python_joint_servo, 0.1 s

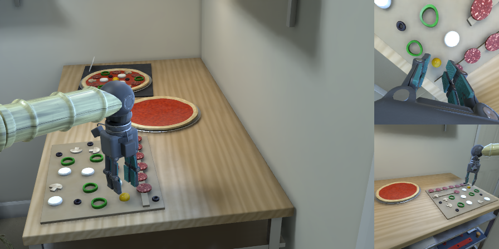R joints 118 62 60 111 100 81 -76, 679 -354 62, 0 0 -100, 85 52 0, 39. Torso joints 566. Camera 685 -1385 715, 14 89 -44, 99 -16 -1
arm.servo_j([2.061, 1.079, 1.041, 1.943, 1.750, 1.409, -1.332])
arm.gripper.move(0.039)
torso.move(0.566)

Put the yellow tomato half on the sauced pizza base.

arm.servo_j([2.041, 1.073, 1.029, 1.955, 1.732, 1.381, -1.315])
